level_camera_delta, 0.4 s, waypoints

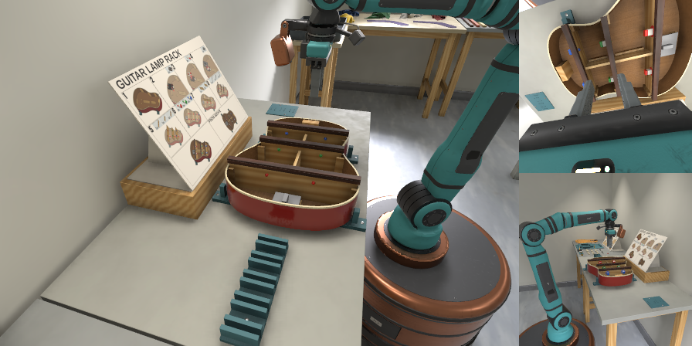R 140 294 757, -1 100 1, -30 0 -96, 40. Camera 549, -1 60 80, 100 2 0

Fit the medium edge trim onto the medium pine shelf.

R499485488499500500500
